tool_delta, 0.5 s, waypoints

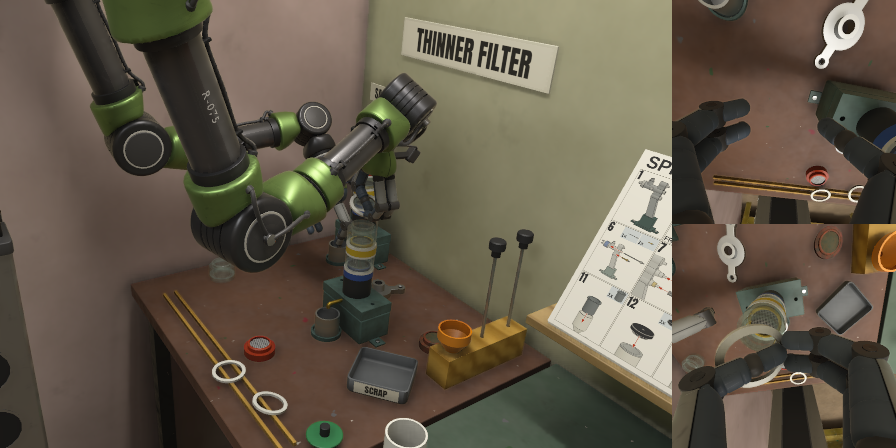R 87 447 1011, 0 100 0, 48 0 -88, 0, tips 0 -6 129, 12 7 130, -12 6 130. L 9 561 1158, 0 100 0, 63 0 -78, 61, tips 0 40 138, 12 -38 140, -12 -38 139. Base. Camera 695, 2 42 91, 100 -5 0

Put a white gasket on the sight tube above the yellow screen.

R501500500501500500500t500501500i500498498m500497497 L500500500t500500501i500500500m500501501
